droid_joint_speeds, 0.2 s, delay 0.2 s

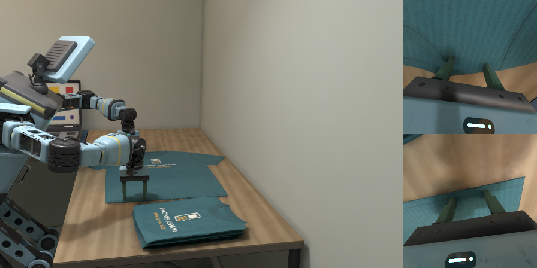R joints 114 57 -90 104 85 -85 -43, 509 -310 814, 0 0 -100, -100 -1 0, 65. L joints 121 56 -100 103 88 -80 -42, 511 308 814, 0 0 -100, -100 -1 0, 65. Torso joints 348. Base. Camera 435 -1766 1425, 22 95 -24, 98 -22 3

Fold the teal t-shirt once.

[0.00, 0.00, 0.00, 0.01, -0.01, 0.01, 0.00, 0.45, 0.00, 0.01, 0.00, 0.01, 0.00, 0.00, 0.00, 0.45, 0.000, 0.000, 0.000, 0.00]
